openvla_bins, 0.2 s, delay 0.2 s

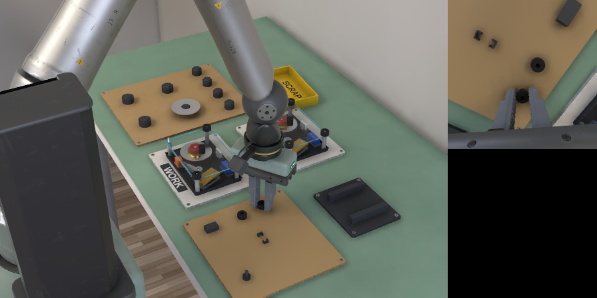R 71 98 1255, 1 80 60, -89 -27 37, 17. Base. Camera 1657, -2 -80 -60

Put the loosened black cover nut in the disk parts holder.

128 128 128 128 128 128 23 128 128 128
